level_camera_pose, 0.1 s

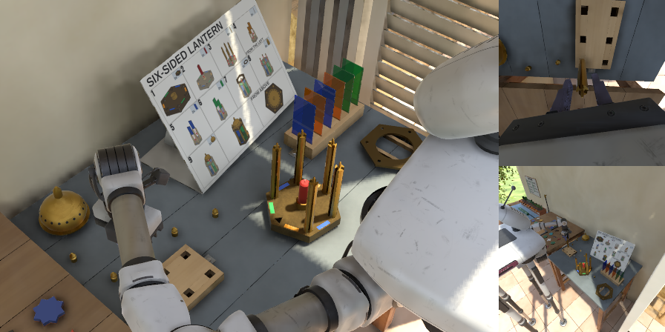R -201 967 711, 0 100 0, 90 0 -43, 36. Base. Camera 1123, 1 72 69, 100 -1 0
R450742428500600500590500457036 B500500500

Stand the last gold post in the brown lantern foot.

R450742428500600500590500457000
